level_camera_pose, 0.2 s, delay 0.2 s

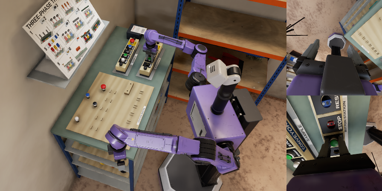R 81 1309 1291, 0 100 0, 94 0 -34, 28. L -76 1077 442, 0 100 0, -18 0 98, 94. Base. Camera 1397, 2 81 59, 100 -3 0
R520827573500600500594500466028 L481769361500600500482500598094 B500500500

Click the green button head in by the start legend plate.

R520827573500600500594500466050
